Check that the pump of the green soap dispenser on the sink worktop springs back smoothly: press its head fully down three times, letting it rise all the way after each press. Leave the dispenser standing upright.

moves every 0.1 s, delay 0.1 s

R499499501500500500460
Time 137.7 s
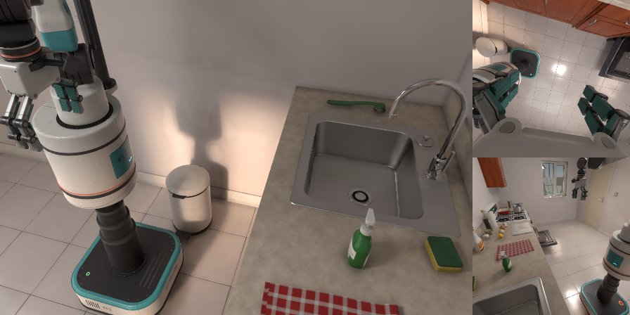C541 R409606397500600500471500404120e373522511

R505500501500500499460
R514502501500500499460
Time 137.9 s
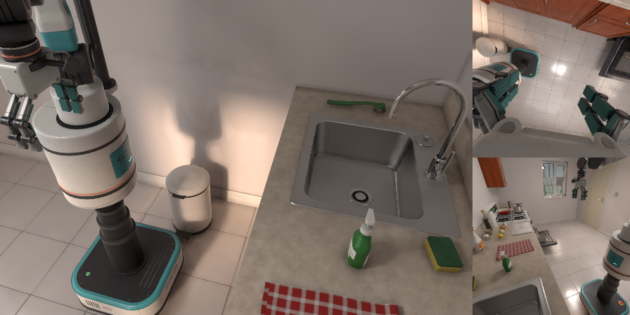C541 R410606397500600500471500404112e373522511

R526506501499500498460
R537509501499500497460
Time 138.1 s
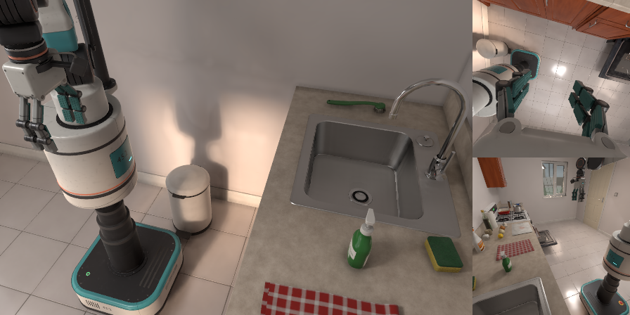C541 R415608397502600500471500404079e373522509

R545511501499500497460
R550512501499500496460
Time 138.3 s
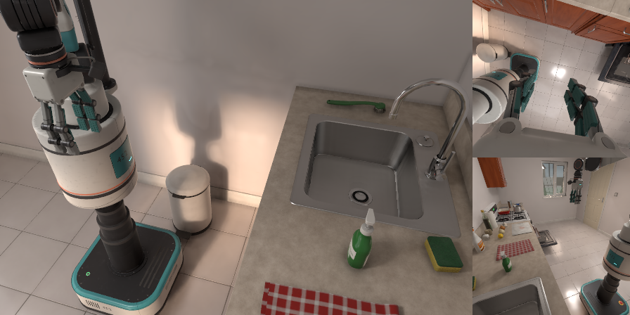C541 R425610397503600499471500404042e375522505

R552513501499500496460
R552512501499500496474
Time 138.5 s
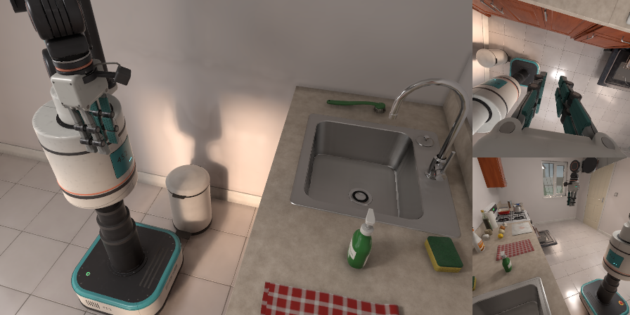C541 R437614397506600498471500404016e378523501

R552512501499500495500
R552512501499500495500
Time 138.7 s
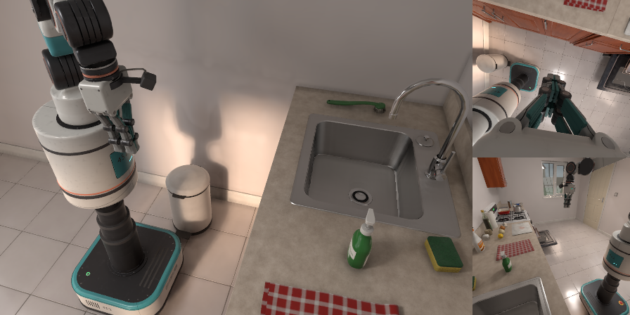C541 R449617396509600497471500404000e381523496

R552513501499500495500
R553512501499500495500
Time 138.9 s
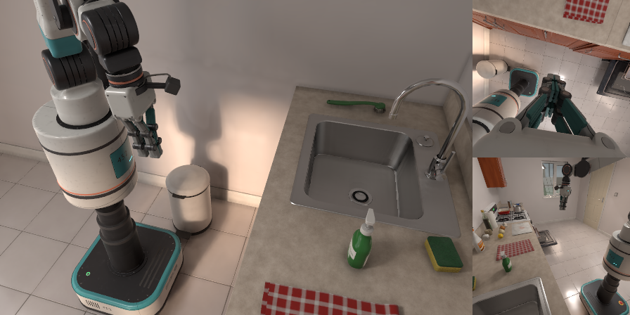C541 R461620396512599497471500404000e385524492

R553512501499500496500
R552512501498500496500
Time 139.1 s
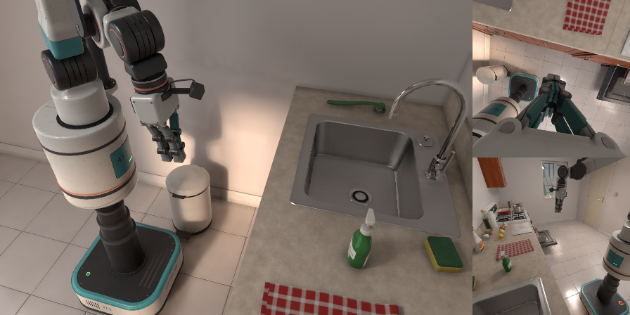C541 R473623396514599496471500404000e391526487

R552512501498500495500
R552512501499500495500
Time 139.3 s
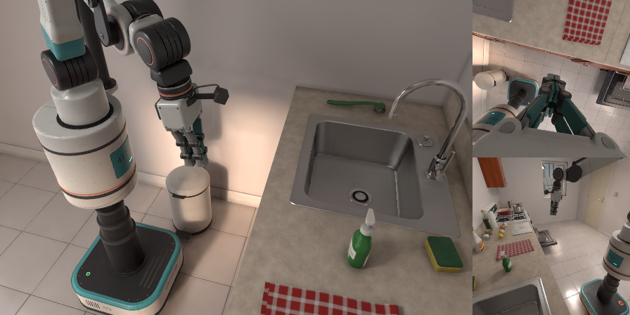C541 R485626395517598494471499404000e396528484

R552513500499500495500
R553513500499500495500
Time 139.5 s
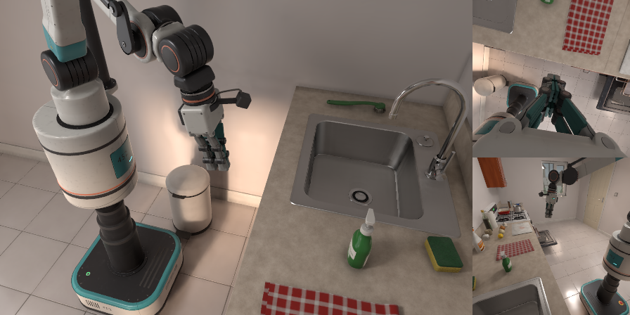C541 R497629395520598494471500404000e403531480

R553512501499500496500
R553512501499500496500
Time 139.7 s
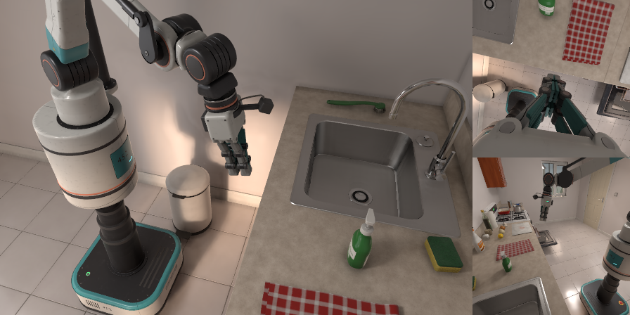C541 R509633395522597493471500404000e409534476

R552512500499500495500
R552512500499500495500
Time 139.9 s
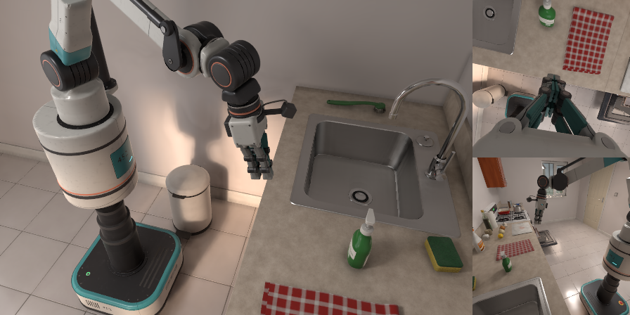C541 R521636395525597493471500404000e416538473

R552512500498500495500
R552512500498500496500
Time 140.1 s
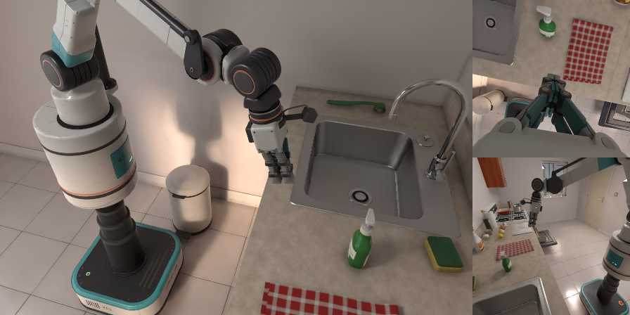C541 R532639394528596492471500404000e423543470

R552512500499500496500
R553512500499500495500
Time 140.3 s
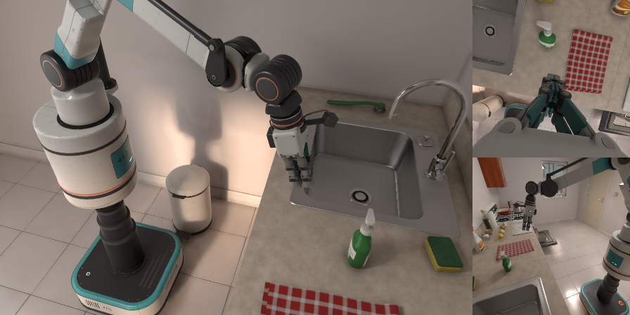C541 R544642394530595491471500404000e430549468

R552512499498500495500
R552512500498500495500
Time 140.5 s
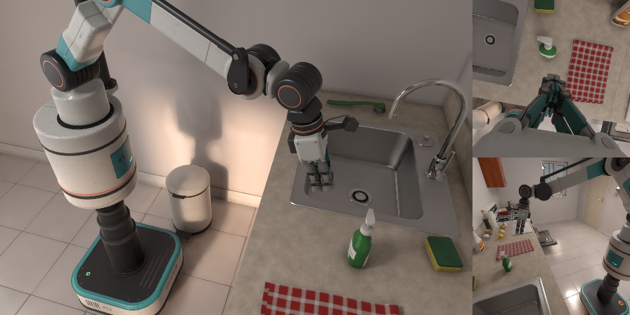C541 R556645394533594490471500404000e437556465

R551512500499500495500
R549511500499500496500
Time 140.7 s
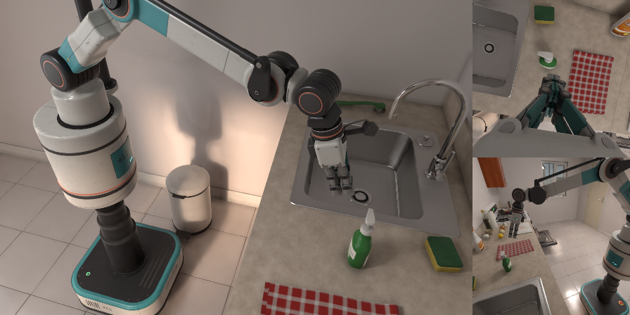C541 R568648393536593490471500404000e444564464

R543509499498500496500
R535507500
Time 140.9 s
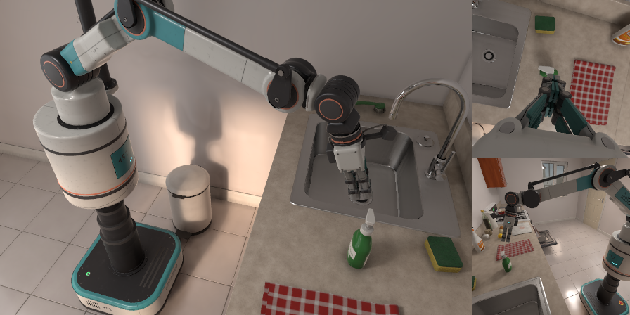C541 R578651393538592489471500404000e450574462

R524504500499500497500
R513502499
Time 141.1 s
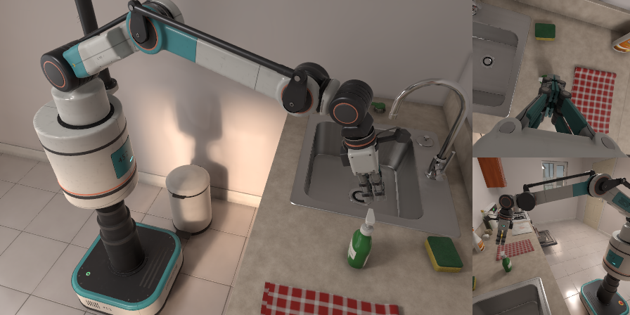C541 R584653393539591488471500404000e454580461

R505500499
hold
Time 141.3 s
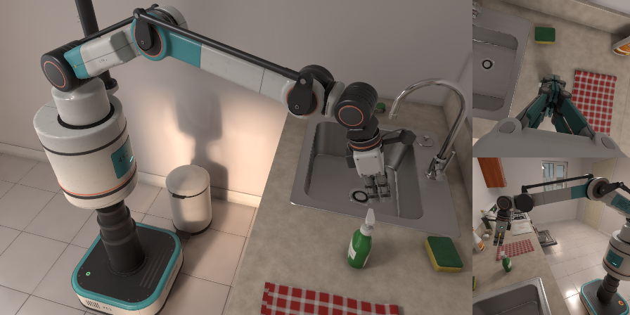C541 R586653393540591488471500404000e455582461

hold
R499498501
hold
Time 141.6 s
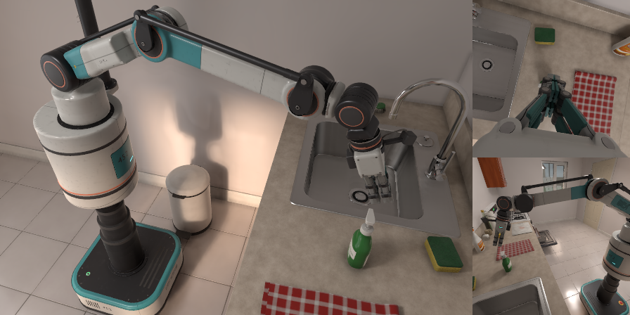C541 R586653393540591488471500404000e455582461

hold
R498496501
hold
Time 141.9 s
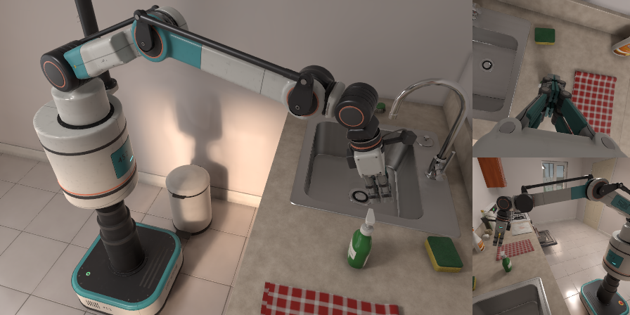C541 R586653393540591488471500404000e455582461

hold
hold
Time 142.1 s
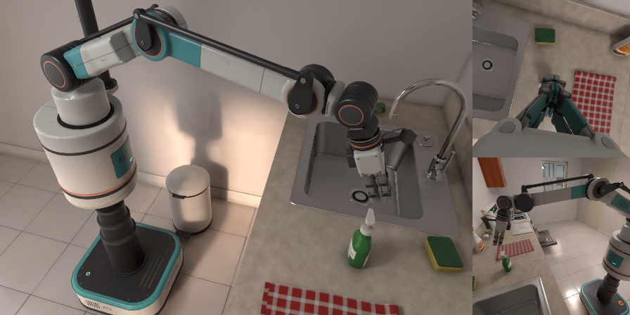C541 R586652393540591488471500404000e455582461

R500504499
R502511497
